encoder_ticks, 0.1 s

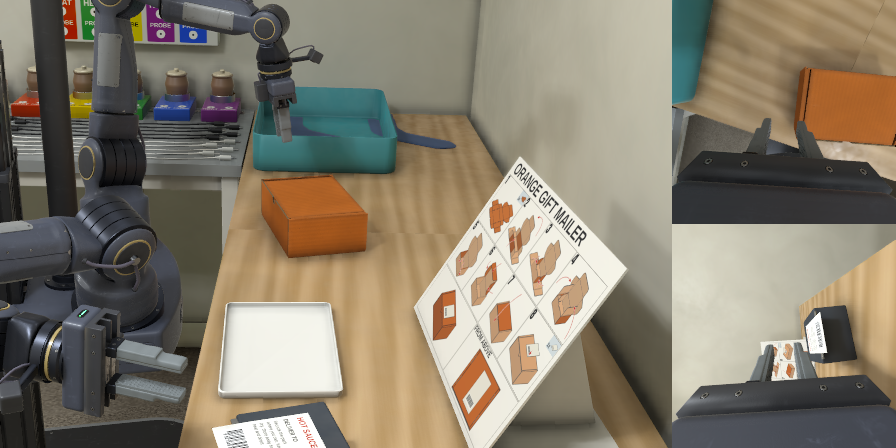R joints -29 -71 -68 84 -7 39 14, 123 -756 151, 90 -43 -8, -8 3 -100, 28. L joints -60 10 -38 97 -16 75 29, 405 142 163, 14 1 -99, 7 -100 0, 36. Torso joints 343. Base. Camera 83 -1623 677, 22 90 -37, 97 -23 3
1719,1236,1275,2999,1972,2488,2212,28,1366,2166,1611,3153,1862,2905,2373,36,343,0,0,2048

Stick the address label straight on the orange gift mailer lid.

1714,1229,1270,3000,1969,2485,2206,28,1366,2166,1611,3153,1862,2905,2374,36,343,0,0,2048
